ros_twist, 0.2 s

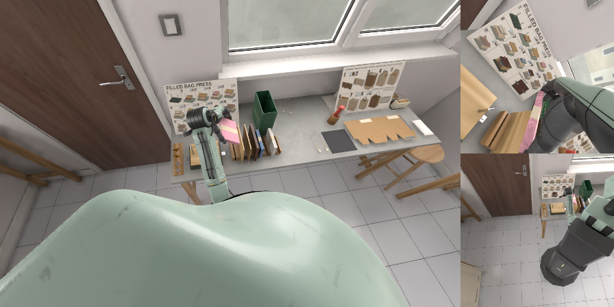R 500 362 966, 28 -33 -90, 78 63 1, 115, tips 19 -21 142, 28 136 143, 5 129 146, -16 128 144. Base. Head 34 60. Camera 85 38 1622, 42 28 -86, 56 -83 0

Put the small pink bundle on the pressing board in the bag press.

twist: {linear: {x: -0.127, y: 0.132, z: -0.072}, angular: {x: -0.60, y: -0.55, z: 0.02}}
gripper: {position: 0.115}
thumb: {thumb_x: 0.000, thumb_y: 0.000, thumb_z: 0.000}
index: {index_x: 0.000, index_y: 0.000, index_z: 0.000}
middle: {middle_x: 0.000, middle_y: 0.000, middle_z: 0.000}
ring: {ring_x: 0.000, ring_y: 0.000, ring_z: 0.000}
cmd_vel: {linear: {x: 0.000, y: 0.000}, angular: {z: 0.00}}
head: {pan: 0.00, tilt: 0.00}
